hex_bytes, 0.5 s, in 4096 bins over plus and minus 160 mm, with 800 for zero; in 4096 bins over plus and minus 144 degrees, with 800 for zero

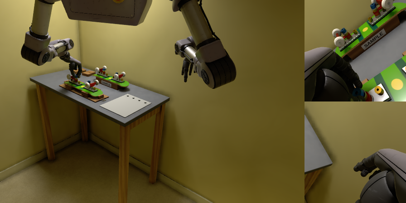R 208 343 1076, 0 100 0, 10 0 100, 96, tips 15 -12 123, 26 105 124, 5 106 125, -16 106 122, -40 102 103. L -468 471 1313, -2 100 0, -57 -1 -82, 11, tips 15 -34 124, 22 -60 125, 5 -59 125, -12 -41 58, -27 -38 54. Base. Camera 1348, 4 43 90, 100 -8 0

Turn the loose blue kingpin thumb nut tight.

8008008008008008000008008008008008008008008008008008008008008008007FA7FC7F28068028B4FFF8008008008008008008008008007FE7F57EA7FC7F17E7800800800
